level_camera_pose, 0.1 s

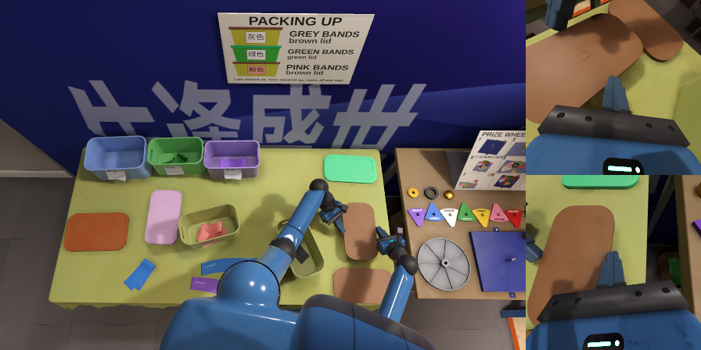R 485 1441 340, -16 67 72, 97 -2 23, 0. L 329 1443 345, 48 65 -59, -77 -1 -64, 0. Base. Camera 2247, 0 93 38, 100 0 0
R621860335484567572597498523000 L582861336548565441423499436000 B500500500

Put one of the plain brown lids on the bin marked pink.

R621849338473567569593500536000 L584849334556564448432500427000
